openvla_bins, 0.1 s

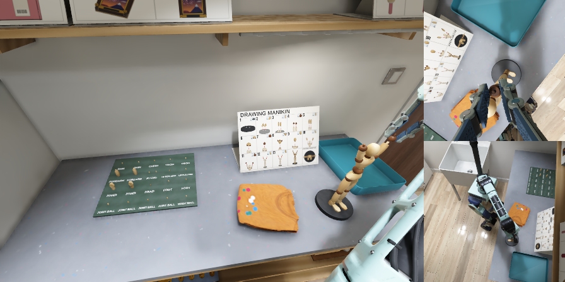R 573 -24 576, -11 64 76, 80 51 -32, 20. Base. Head 3 39. Camera 1492, 0 -78 -63

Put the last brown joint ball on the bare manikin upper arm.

128 130 129 129 128 128 0 128 128 128 128 128
